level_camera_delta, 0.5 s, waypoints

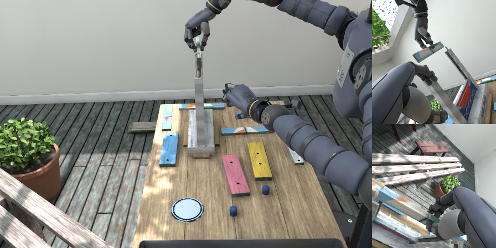R 20 412 1165, 0 100 0, -100 0 3, 7, tips 14 35 125, 24 56 126, 6 57 125, -10 43 56, -22 42 51. L 121 532 950, -33 71 62, 33 71 -63, 61, tips 15 -9 124, 24 -85 125, 6 -85 125, -10 -40 66, -21 -39 60. Base. Camera 779, -3 53 85, 100 5 0

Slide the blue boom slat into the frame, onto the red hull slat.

R498529499500504502493t504522492i498487495m500491495r500500500l500500500 L477483495500500500473t500487500i500515500m500515500l500500500 B500500500
